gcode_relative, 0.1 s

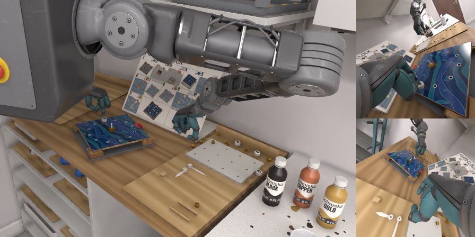R 374 -313 1011, 0 0 -100, 61 79 0, 20, tips 17 23 106, 17 71 108, 6 44 74, -10 40 66. L 540 54 960, 1 -33 -94, 0 94 -33, 0, tips 21 -44 80, 17 -48 124, 7 -44 74, -10 -40 66. Base. Camera -503 -438 1522, 88 15 -45, 20 -98 6

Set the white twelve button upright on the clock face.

T1 G91 G1 X0.9 Y-12.1 Z-0.9 A-0.1 B0.0 C4.4 S19.8
T2 G91 G1 X-0.4 Y0.1 Z-0.5
